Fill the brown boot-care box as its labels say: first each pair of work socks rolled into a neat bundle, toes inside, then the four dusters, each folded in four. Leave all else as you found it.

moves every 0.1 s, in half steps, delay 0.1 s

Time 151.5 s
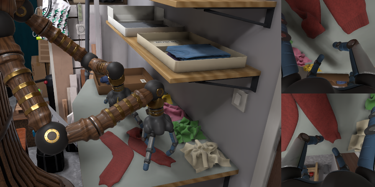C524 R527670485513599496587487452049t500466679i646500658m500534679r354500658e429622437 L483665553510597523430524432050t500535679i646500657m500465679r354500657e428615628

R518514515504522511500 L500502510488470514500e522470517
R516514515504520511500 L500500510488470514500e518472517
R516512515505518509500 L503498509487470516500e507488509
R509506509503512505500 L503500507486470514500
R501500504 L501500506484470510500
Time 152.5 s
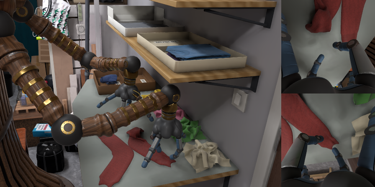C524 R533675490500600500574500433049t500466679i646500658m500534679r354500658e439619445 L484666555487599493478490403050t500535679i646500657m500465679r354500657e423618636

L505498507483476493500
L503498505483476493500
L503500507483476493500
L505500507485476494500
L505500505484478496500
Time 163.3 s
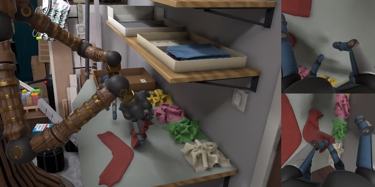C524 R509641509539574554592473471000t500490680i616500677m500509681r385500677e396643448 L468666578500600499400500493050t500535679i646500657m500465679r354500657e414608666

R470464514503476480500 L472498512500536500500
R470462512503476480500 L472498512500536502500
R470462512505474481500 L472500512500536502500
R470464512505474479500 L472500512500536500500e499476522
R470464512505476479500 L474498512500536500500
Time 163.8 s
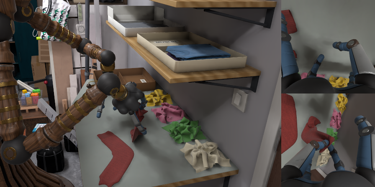C524 R501631512539564566589455491000t500490680i616500677m499509681r385500677e390645450 L460666581500600500404500529050t500535679i646500657m500465679r354500657e412604673

R468462511505476481500 L474498510500536500500
R468464511503474480500e496496485 L474498510500534500500
R470464510503474480500e496496483 L474498510500532500500
R471464508503476480500e498496488 L476500511502532502500
R469466507503478478500e498496490 L476500509502532502500
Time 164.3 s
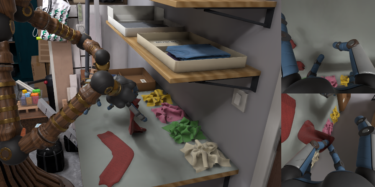C524 R493620516534554577578438509000t500490680i616500677m499509681r385500677e387646450 L453666584501600500419501559050t500535679i646500657m500465679r354500657e411598679

R469468507503476478500e498496488 L478498509500532500500
R469466507503476480500 L480498509500530500500
R471468506501478482500 L478500509500530500500
R471470508501478480500 L480500509500530500500
R473470508503478480500 L481498507500528500500
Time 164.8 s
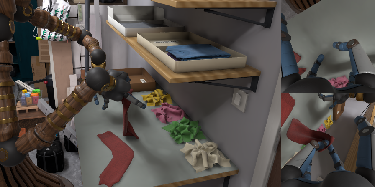C524 R485611518527547584560424524000t500490680i616500677m499509681r385500677e387645446 L448666587501600500441500581050t500535679i646500657m500465679r354500657e410592683

R474470508503480482500 L481498505500526500500
R474470508503480482500 L483498508500526500500
R474470508503480482500 L483500508500526502500
R476470511502482484500 L483498506500526502500
R478472511503484482500 L485498506500524500500
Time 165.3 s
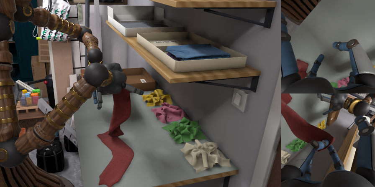C524 R478603520518542589541414532000t500490680i616500677m498509681r385500677e388643443 L443666588500600500465500593050t500535679i646500657m500465679r354500657e410588686

R478472511505484482500 L485500508500524500500e505476509
R478472513505484482500 L485500508500524500500
R480474513505486482500 L485498506500524500500
R482474513504486484500 L483498504500524500500
R482472513504486484500 L490498502500516500500
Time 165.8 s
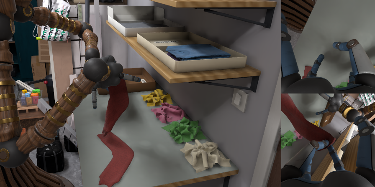C524 R472595524511536593521408533000t500490680i616500677m498509681r385500677e391642441 L439666590500600500488500599050t500535679i646500657m500465679r354500657e411582689

R482474513504486484500e512492490 L496500501500506500500
R482474513506486485500e512492490
R482474513506486485500
R486482510504490488500
R493492505501496494500
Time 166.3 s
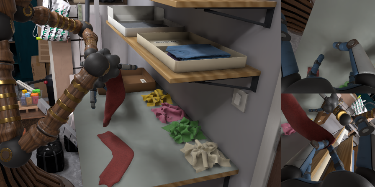C524 R468588527503531595503405531000t500490680i616500677m497509681r385500677e394639439 L439666590500600500493500600050t500535679i646500657m500465679r354500657e411581689

hold
R498498502
hold
hold
hold
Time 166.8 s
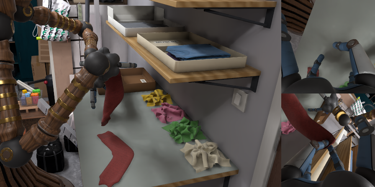C524 R467588528503531595501405531000t500490680i616500677m497509681r385500677e395639438 L439666590500600500493500600050t500535679i646500657m500465679r354500657e411581689

hold
hold
hold
hold
hold
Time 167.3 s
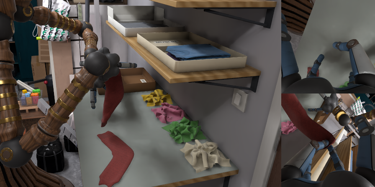C524 R467588528503531595501405531000t500490680i616500677m497509681r385500677e395639438 L439666590500600500493500600050t500535679i646500657m500465679r354500657e411581689

hold
hold
hold
hold
hold
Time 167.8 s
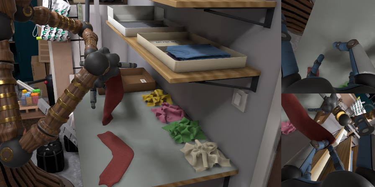C524 R467588528503531595501405531000t500490680i616500677m497509681r385500677e395639438 L439666590500600500493500600050t500535679i646500657m500465679r354500657e411581689

hold
hold
hold
hold
hold
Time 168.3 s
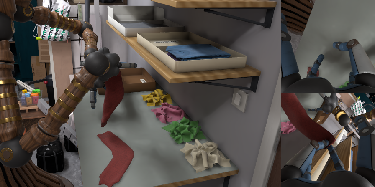C524 R467588528503531595501405531000t500490680i616500677m497509681r385500677e395639438 L439666590500600500493500600050t500535679i646500657m500465679r354500657e411581689

hold
hold
hold
hold
hold
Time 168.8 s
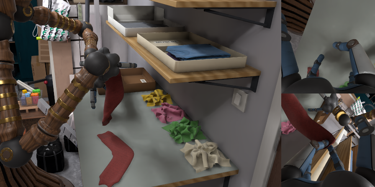C524 R467588528503531595501405531000t500490680i616500677m497509681r385500677e395639438 L439666590500600500493500600050t500535679i646500657m500465679r354500657e411581689

hold
hold
hold
hold
hold
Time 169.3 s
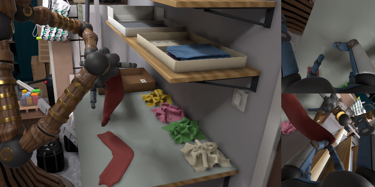C524 R467588528503531595501405531000t500490680i616500677m497509681r385500677e395639438 L439666590500600500493500600050t500535679i646500657m500465679r354500657e411581689

hold
hold
hold
hold
hold
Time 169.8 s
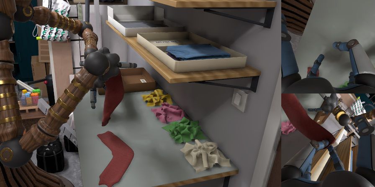C524 R467588528503531595501405531000t500490680i616500677m497509681r385500677e395639438 L439666590500600500493500600050t500535679i646500657m500465679r354500657e411581689

hold
hold
hold
hold
hold
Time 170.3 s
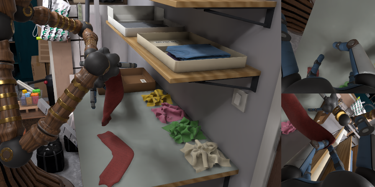C524 R467588528503531595501405531000t500490680i616500677m497509681r385500677e395639438 L439666590500600500493500600050t500535679i646500657m500465679r354500657e411581689

hold
hold
hold
R493492503
R491486505502500500500
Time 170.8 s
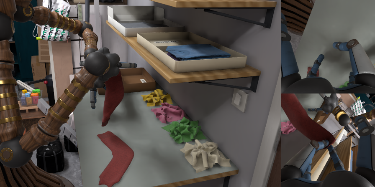C524 R467587528503531595501405531000t500490680i616500677m497509681r385500677e395639438 L439666590500600500493500600050t500535679i646500657m500465679r354500657e411581689

R491484507
R489482508502500498500
R489480508502500498500
R489480508502500500500
R487480508502500500500
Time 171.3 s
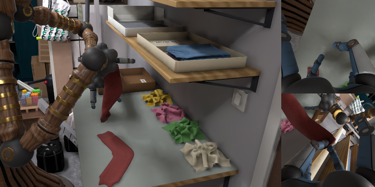C524 R465583530503530595501404530000t500490680i616500677m497509681r385500677e396638438 L439666590500600500493500600050t500535679i646500657m500465679r354500657e411581689

R489482508504500499500
R489484508
R491486507
R493490503
hold
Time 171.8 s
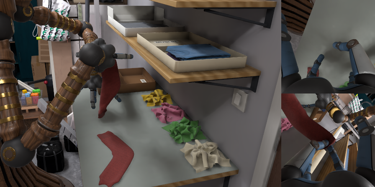C524 R463579532503528596501404528000t500490680i616500677m497509681r385500677e398638437 L439666590500600500493500600050t500535679i646500657m500465679r354500657e411581689

hold
hold
hold
hold
hold
hold
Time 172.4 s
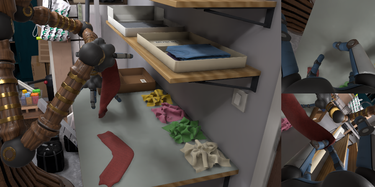C524 R463578532503528596501404528000t500490680i616500677m497509681r385500677e398638437 L439666590500600500493500600050t500535679i646500657m500465679r354500657e411581689

hold
L494496497491502495500
L491494495481504491500
L489494494477504489500
R498498502500500500500 L489494494475504488500
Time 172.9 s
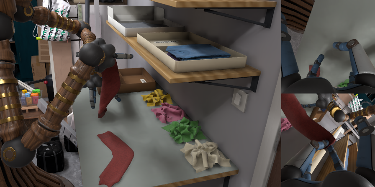C524 R463578532503528596501404528000t500490680i616500677m497509681r385500677e398638437 L438666589503600493495507600050t500535679i646500657m500465679r354500657e406581693

L489492492472506488500
L489492492470506485500
L489492490470504485500
L487494490468506485500
L487494490468506485500
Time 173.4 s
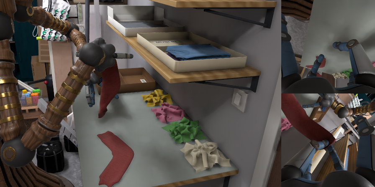C524 R463578532503528596501404528000t500490680i616500677m497509681r385500677e398638437 L436664586515593467502533594050t500535679i646500657m500465679r354500657e383585703

L489494490470504485500
L491494491472504486500
L491494493474506486500
L491496493477504489500
L493496495479504491500
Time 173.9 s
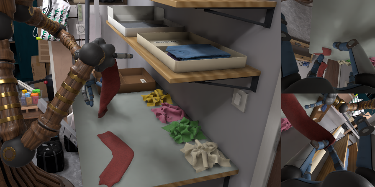C524 R463578532503528596501404528000t500490680i616500677m497509681r385500677e398638437 L434662582524578442513557581050t500535679i646500657m500465679r354500657e361586708

L494496497487502494500
hold
L498500498
hold
hold
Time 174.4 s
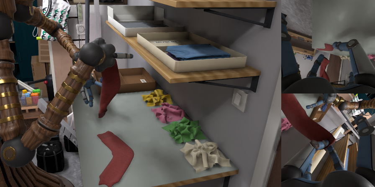C524 R463578532503528596501404528000t500490680i616500677m497509681r385500677e398637437 L433661581527570434517564575050t500535679i646500657m500465679r354500657e356585710

hold
hold
hold
L496500497
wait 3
R496494501 L504490501495496507500t500505500m500495500
R495490503 L512482502490492515500
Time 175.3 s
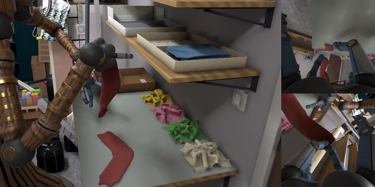C524 R463578532503528596501404528000t500490680i616500677m497509681r385500677e398637437 L433661581527571434517564575050t500535679i646500657m500465679r354500657e356585709

R497486504502500500500 L514480500489490517500
R497486506 L512480498489490519500
R495484505 L512480500489490519500
R495482505502500498500e512490488 L512480500487488518500
R495482505 L512480498487488518500
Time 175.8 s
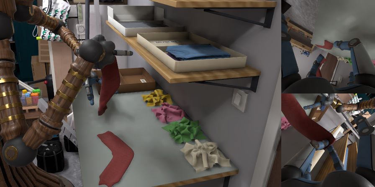C524 R463575534503527596501404527000t500490680i616500677m497509681r385500677e401636435 L436656581522568430499572569059t500540679i646500657m500461679r354500657e361580711

R495482507502500500500 L514480498487488518500
R495482505502500500500 L515480496487488520500
R495482505 L515480496485488522500
R495484505502500500500 L515480496485488522500
R495486505 L517480496485486522500
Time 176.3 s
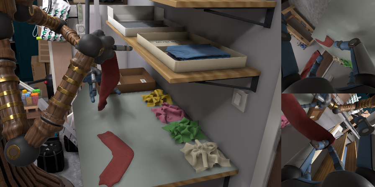C524 R462570536504526597501403526000t500490680i616500677m497509681r385500677e405633432 L441651580517562424476578558059t500540679i646500657m500460679r354500657e364580711

R495486503502500498500 L515482494484486524500
R497488504 L515482494484486524500
R498494502502500500500 L515484494486486526500
L515484492486488528500
L518486491488492528500e524514489
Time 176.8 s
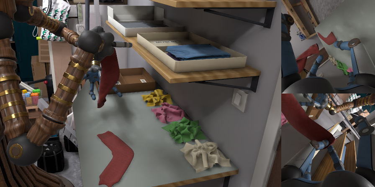C524 R462567537503525597501403525000t500490680i616500677m497509681r385500677e407632431 L445646579514555417450576542059t500540679i646500657m500460679r354500657e364584709

R498498500 L516488490487494530500e532510489
L518486491489496533500
L516486488489496533500
L516488488489496531500
L514490488490496529500
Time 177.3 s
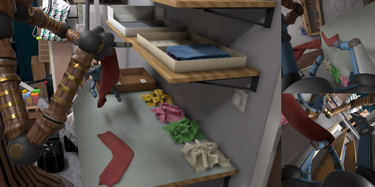C524 R462567537503524597501403524000t500490680i616500677m497509681r385500677e407632432 L450642576503547412426560530059t500540679i646500657m500460679r354500657e372586706

L514490486490496529500e531512484
L514490486490496529500e533512483
L514492486490496529500e529514484
L512492486490496527500
L510492485490496525500
